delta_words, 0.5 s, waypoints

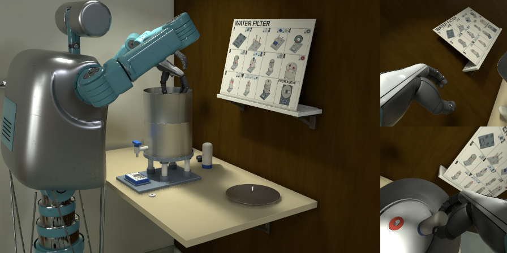R -61 274 1680, -1 100 0, 99 1 16, 36, tips 15 20 124, 24 70 126, 7 72 125. L -52 206 1925, 50 87 2, -87 50 -4, 46, tips 15 -16 124, 24 -77 125, 6 -78 126. Base. Camera 618, 0 23 97, 100 -1 0

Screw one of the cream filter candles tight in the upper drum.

R left 1 up 1 cw 5 tipright 1 open 2t500499500i500501500m500501500 L right 0 close 1t500500500i500501500 B500500500
